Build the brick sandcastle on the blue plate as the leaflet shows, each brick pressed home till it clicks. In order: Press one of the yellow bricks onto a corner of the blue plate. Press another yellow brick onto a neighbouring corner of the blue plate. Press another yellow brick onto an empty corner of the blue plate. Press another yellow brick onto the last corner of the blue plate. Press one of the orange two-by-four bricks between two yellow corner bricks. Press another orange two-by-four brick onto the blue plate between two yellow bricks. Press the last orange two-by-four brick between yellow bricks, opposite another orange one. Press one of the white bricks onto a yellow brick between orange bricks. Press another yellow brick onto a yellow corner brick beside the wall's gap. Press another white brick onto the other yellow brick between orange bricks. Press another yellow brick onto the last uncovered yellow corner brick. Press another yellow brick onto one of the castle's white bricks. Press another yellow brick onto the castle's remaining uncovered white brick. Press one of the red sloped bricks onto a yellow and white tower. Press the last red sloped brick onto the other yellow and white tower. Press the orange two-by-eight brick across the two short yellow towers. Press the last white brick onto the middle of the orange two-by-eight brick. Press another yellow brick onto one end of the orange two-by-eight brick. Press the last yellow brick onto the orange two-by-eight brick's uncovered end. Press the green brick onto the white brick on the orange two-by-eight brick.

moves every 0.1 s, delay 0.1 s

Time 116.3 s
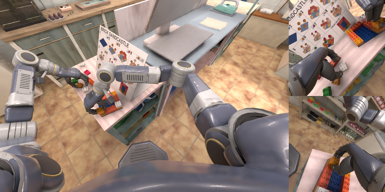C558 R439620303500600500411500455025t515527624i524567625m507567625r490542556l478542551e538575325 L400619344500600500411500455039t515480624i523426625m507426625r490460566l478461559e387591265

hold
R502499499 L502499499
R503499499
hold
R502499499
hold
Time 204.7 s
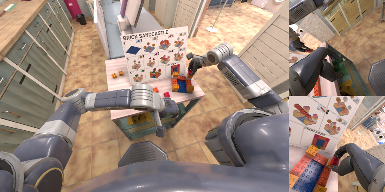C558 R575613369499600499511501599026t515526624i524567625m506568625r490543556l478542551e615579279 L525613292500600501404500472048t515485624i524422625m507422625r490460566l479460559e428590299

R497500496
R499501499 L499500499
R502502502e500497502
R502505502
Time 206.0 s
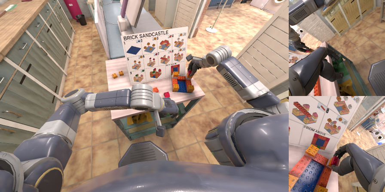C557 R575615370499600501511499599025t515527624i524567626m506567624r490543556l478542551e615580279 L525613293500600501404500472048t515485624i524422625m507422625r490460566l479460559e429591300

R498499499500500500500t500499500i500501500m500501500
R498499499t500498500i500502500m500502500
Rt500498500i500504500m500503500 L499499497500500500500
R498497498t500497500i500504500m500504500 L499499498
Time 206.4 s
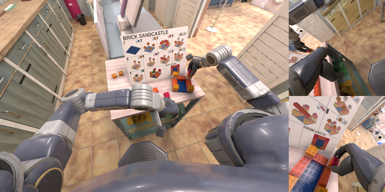C558 R574614369499600501511499599030t515524624i524569626m506569624r490543556l478542551e615580278 L525613292500600500404500471048t515485624i524422625m507422625r490460566l479460559e428590299

R498491498t500494500i500507500m500507500r500498504l501498503
R499483498500499500500m500505501r500499504l500499503
R496481496500493500500r500498507l500499504e503489501
R492483493500487500500m500501501r500500504e504490497
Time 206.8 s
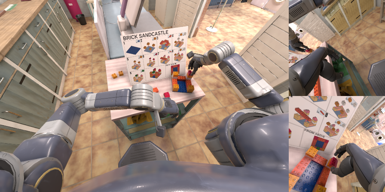C558 R574610369499600501509499600042t514518624i524576626m506576625r490542559l478541554e615578279 L525613292500600500404500471048t515485624i524422625m507422625r490460566l479460559e428590299

R489487490500483500500r500500503l501498504e503496495
R486492488500481500500r500500502e502499495
R484496487500481500500r500500502l501499503e502502494
R484497487500481500500r500500502e501501496
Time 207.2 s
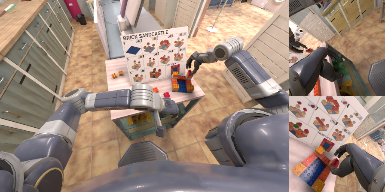C558 R569606365499600501483499599044t515518624i524576626m506576626r490541564l478539558e617576277 L525613292500600500404500471048t515485624i524422625m507422625r490460566l479460559e428590299

R484498487500481500500r500500502
R484498487501481500500r500499501
R484499486500481500500r500499501
R484500486500480500500
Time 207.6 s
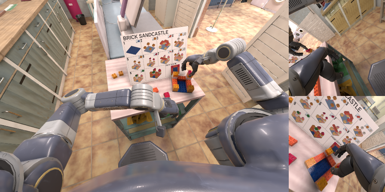C558 R562605360499600501456499590044t515517624i524576626m506576626r490541566l479539559e617577275 L525613292500600500404500471048t515485624i524422625m507422625r490460566l479460559e428590299

R484501487500480500500
R484501487500481500500
R484501487500481500500e498501504
R484501486500481500500
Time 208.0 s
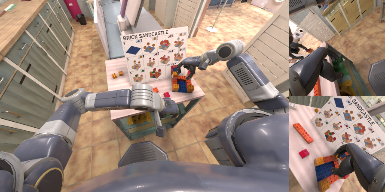C558 R556606354499600501432499573044t515517624i524576626m506576626r490540566l479539559e616579275 L525613292500600500404500471048t515485624i524422625m507422625r490460566l479460559e428590299

R484502486500481500500
R484503487500481500500
R485504488500481500500
R485504487499481499500
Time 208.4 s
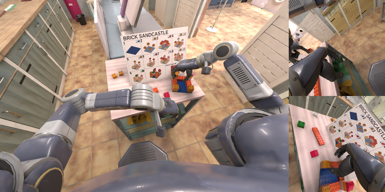C558 R549607349499600501413499550044t515517624i524576626m506576626r490540566l479539559e615581277 L525614292500600500404500471048t515485624i524422625m507422625r490460566l479460559e428591299

R485504487500481499500
R484505487500481500500e496501510
R485506487500481500500e495500511
R485506488500481500500e494502512
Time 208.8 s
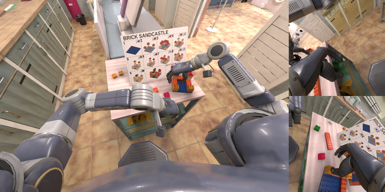C558 R543609343500600500403499523044t515517624i524576626m506576626r490540566l479539559e613582281 L525613292500600500404500471048t515485624i524422625m507422625r490460566l479460559e428590299

R485508488500481500500e493503512
R486510488500481499500
R488511489500482500500
R489512490499482500500
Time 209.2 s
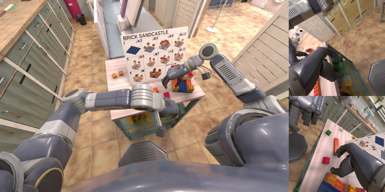C558 R537613339500600501400500494044t515517624i524576626m506576626r490540566l479539559e610583286 L525613292500600500404500471048t515485624i524422625m507422625r490460566l479460559e428590299

R492512493499484500500
R495511496500487500500
R497509497500491500500
R498506498500495499500
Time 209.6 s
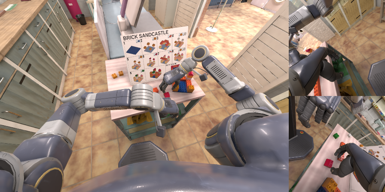C558 R534618336500600500404500472044t515517624i524576626m506576626r490540566l479539559e607585290 L525613292500600500404500471048t515485624i524422625m507422625r490460566l479460559e428590299

R499503499
hold
hold
hold
R500509498e501503496
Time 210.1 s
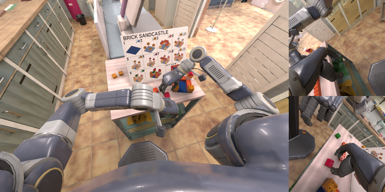C558 R534620336500600500405500470044t515517624i524576626m506576626r490540566l479539559e606586291 L525613292500600500404500471048t515485624i524422625m507422625r490460566l479460559e428590299

R500519498501501500500i500499500m500499500e500507494
R500522498t501505499i500497499m500497499r500500499e499510493
R500520498t500503500i500496500m501496500r499500500e498510495
R500514499t500511500i500489500m501489500r499500500e498507497
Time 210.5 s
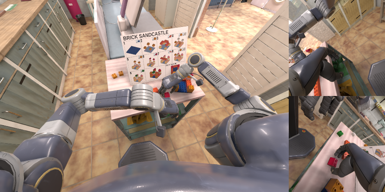C558 R534628336500600500404500471040t515520624i524574625m506575625r490540566l479539559e606588289 L525613292500600500404500471048t515485624i524422625m507422625r490460566l479460559e428590299

R499508499t500510500i500489500m500488500r500500501e499504499
R499503499t500510501i500494500m500494500r501500500
R500501499500500500500t501501499i500499499m500499499
Rt501508498i499497499m500497498r500500498l500500499
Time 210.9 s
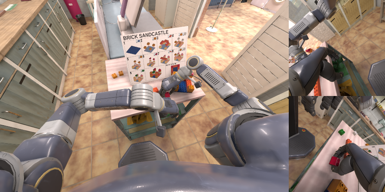C558 R534630336500600501404500471028t515524625i524567626m507567626r490540566l479539559e605590289 L525613292500600500404500471048t515485624i524422625m507422625r490460566l479460559e429590299

Rt502513496i499494498m499494497r500500497l501500497
Rt501514496i499493498
R500499499t501514497i499492498m499492498r500500497l501501497
R500492499r500500497l501500498
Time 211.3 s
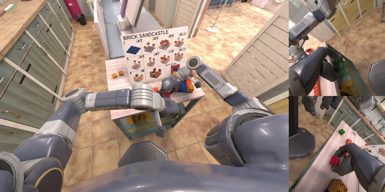C558 R534631336500600500404500471027t515525624i524567625m506567625r490540563l479539557e605590288 L525613292500600500404500471048t515485624i524422625m507422625r490460566l479460559e429590299

R500485499500502500500l500500498
R499482500500508500500m500493498r500500497l500500498
R500483500500514500500
R501484502500518500500r500500497l500501498 L499496499500498500500
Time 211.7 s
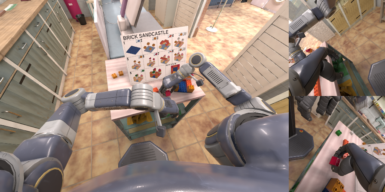C558 R535625336500600500402500478027t515525624i524567625m506567625r491540560l479539554e606589288 L525613292500600500404500471048t515485624i524422625m507422625r490460566l479460559e428590299

R502484504500519500500e507494492 L499491500500494500500
R503485507500519500500e507492493 L498484502500489500500
R504486508500519500500r499501499l500501499 L496479505500485500500
R504487509500519500500 L495478510500483500500
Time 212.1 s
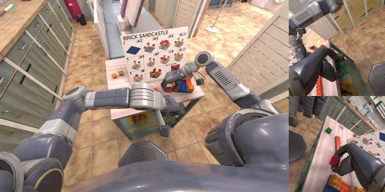C558 R536619339500600500400500507027t515525624i524567625m506567626r491540558l479540552e609587284 L525609293500600500408500460048t515485624i524422625m507422625r490460566l479460559e430589300

R505487510501519500500 L493479514500482500500
R505488510501519500500t501515496r500501499l500501499 L492481518500481500500
R505489511500519500500 L491485520500481500500
R506491511500519500500e504492499 L490488522500482500500
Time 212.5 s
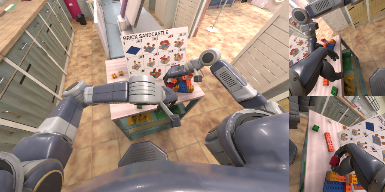C558 R538614344500600500406500535027t515525624i524567625m506567626r490541557l478542551e611586282 L522600300500600500423500437048t515485624i524421625m507422625r490460566l479460559e433583303

R506491512500519500500r500502499 L489491523501482500500e498488504
R506492512500519500500 L489494524501482500500e498490503
R506492512500519500500 L489496524500482500500
R506493512501519500500 L489498524500481500500
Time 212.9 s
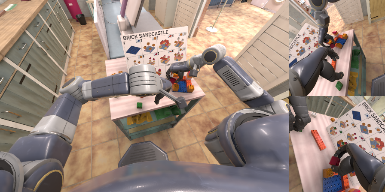C558 R541610349500600500420500560027t515525624i524567625m506567626r490543556l478542551e613582281 L517596311500600500443500418048t515485624i524421625m507422625r490460566l479460559e433579305

R506493513501519499500 L489500524500481501500
R506494513500519500500 L489502524501482501500
R506494513500519500500 L489504524501482500500
R507494513500519500500e500490507 L490507523500482500500
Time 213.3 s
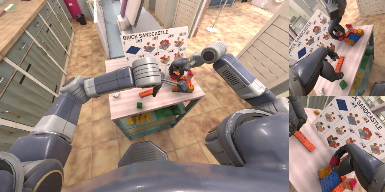C558 R544608356500600500441500581027t515525624i524567625m506567626r490543556l478542551e613580283 L513597322500600500468500405048t515485624i524421625m507422625r490460566l479460559e433578305

R507495513500519500500 L490510522500482500500
R507496513500519500500 L490512521501481500500e502501500
R507497514500519499500 L491514520501481500500
R507498514501519499500 L492517518500482500500
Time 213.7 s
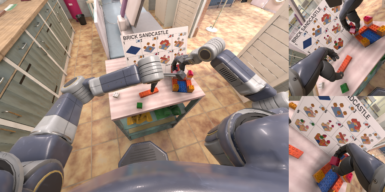C558 R548606362500600499466500594027t515525624i524567625m506567626r490543556l478542551e613576286 L509602332500600500496500400048t515485624i524421625m507422625r490460566l479460559e434579305

R506499513501519500500 L493520515500482500500
R506499513500519500500 L494522511501482500500
R506501513500518500500 L495523508501483500500
R505506509500515500500e494497510 L497521505500485500500
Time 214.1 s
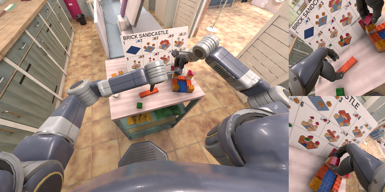C558 R551606368500600500494500600027t515525624i524567625m506567626r490543556l478542551e610575291 L506611338500600500523500403048t515485624i524421625m507422625r490460566l479460559e437582304

R503510505500511500500 L498517502500487500500
R501510502501506499500 L499512500500492500500
R499510499 L499508499500496500500
R499506498500500500500 L499504499
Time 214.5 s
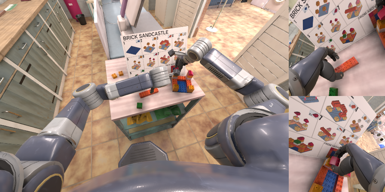C558 R552610371500600500508500600027t515525624i524567625m506567626r490543556l478542551e608575293 L505618340500600500538500408048t515485624i524421625m507422625r490460566l479460559e440586303

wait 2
R499499499
Rt501517495i499492498m500491496 L500500499
R498501499t502526492i498487497m500487495 L500508499e499500500
R497504500t502528490i498486496m500487494 L500517499t500497500i500503500m500503500
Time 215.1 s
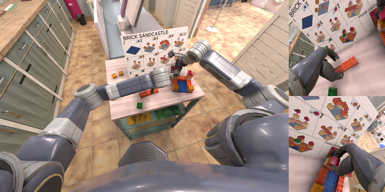C558 R552612371500600500508500600027t515525624i524567625m506567626r490543556l478542551e608577293 L505619340500600500539500408048t515485624i524421625m507422625r490460566l479460559e441587303

R499506501t502529490i498486496m499486494 L499520500t500493500
R501505501 L499519500t500497500i500503500
R500502498 L499514499501499500500t500491500i500510500m500509500
R498500496 L499508498t500489500i500512500m500512500
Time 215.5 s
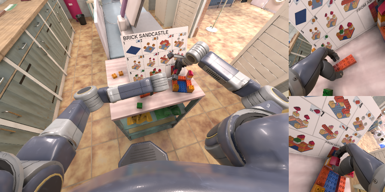C558 R552614371500600500508500600026t514526624i523566625m506567625r490543556l478542551e608578293 L506627340500600500539500408041t515480624i524424626m507424625r490460566l479460559e440590301

R499500498 L500503499500500500500t500489500i500512500m500512500
R501500502 Lt500500499i500502500m499500500
R501503502 Lt501489497i499505498m499503498r500500499l500500499
R500507499 Lt502478493i498510496m499508496r500500497l500500497
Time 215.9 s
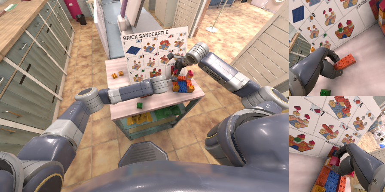C558 R552614372500600500508500600026t514526624i523566625m506567625r490543556l478542551e608578293 L506629340500600500539500408028t515476625i524433626m507433626r490460566l479460559e440591301

R500511498 Lt503471490i498514495m500513495
R499513498 L499499499r500500497
R500511497t504528491i499485496 L499495500i498515496r500500497l501499498
L499490500m499513495l501499498
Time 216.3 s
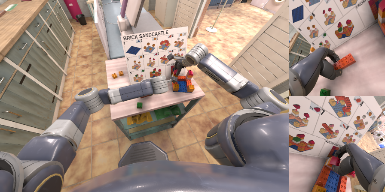C558 R552615372500600501508499600025t514526624i523566625m506566625r490543556l478542551e608580293 L506629340500600500539500408026t515474624i524433625m507433625r490460563l479460557e440591301

L500484500r500500497l501499498
R499511498 L500480500r500499497l500500498
L500484500e501490505
L500490501r500499497l500500498
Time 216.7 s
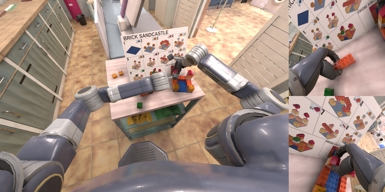C558 R552615372500600501508499600025t514526624i524566625m506567625r490543556l478542551e608580293 L506623340500600500539500408026t515474624i524433626m506433625r490460559l479459554e441589303

L500495501
hold
Lr499499499l500499499
L499500500
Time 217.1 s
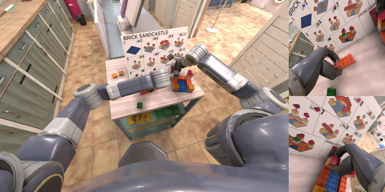C558 R552615373500600501508499600025t514526624i524566625m506567625r490543556l478542551e608580293 L506620341500600500539500408026t515474624i524433626m506433625r490458556l478459552e441587304

R499510498t503521494i498489497m499489497
R499505498499500500500t501507498i499496499m500496499e501498500 Lr500498499
R498499499500500500500t500499500i500501500m500501500
R498498499t500498500i501502500m500502500
Rt500498500i500504500m500503500
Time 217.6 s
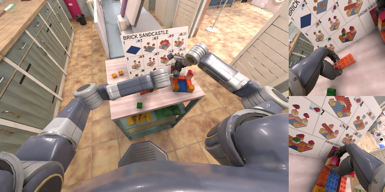C558 R552615372500600501508499600029t514523624i524567626m506568625r490543556l478542551e608578293 L506620340500600500539500408026t515474624i524433626m506433625r490457556l478458551e441586303

Rt500497500i500504500m500504500
R499497498t501493500i500508500m500507500r500498504l500498504 L499498498
R499492499t501495500i500506500r500499504l500499503 L501492499500502500500
R500485499500499500500r500498507l501498506 L505484500500503500500
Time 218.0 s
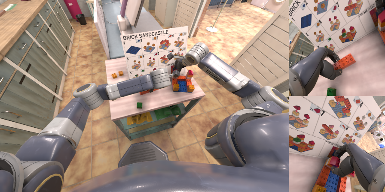C558 R552614372500600501508499600040t514519624i524574626m506574625r490542558l478541553e608578293 L506620340500600500539500408026t515474624i524433626m506433625r490457556l478458551e441586303

R501474499500494500500r500500504l500500503 L516475501500506500500
R503466499500489500500t500498500i500503500m500503500r500500503l500500503 L528470502500509500500
R509462500500486500500r500500502l500500502e508480496 L540472502501510500500e530476506
R516463502500484500500i500502500r500500502 L547478503501510500500e536477503
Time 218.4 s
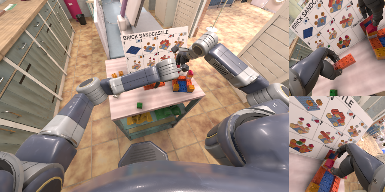C558 R553602372500600501497499600046t515517624i524577626m506577625r490541563l478540557e609574293 L515609341499600500529500404026t515473624i524433626m506433625r490457556l478458551e447581305

R522467503500483500500 L550484504500510500500e539481499
R526473503500483500500r500500502l501500501 L551489505500511499500e540483496
R525479503501486500500r500499501 L552494505500511499500e540486492
R521485503501489500500r500499501l500499501 L552499505501510499500e541488488
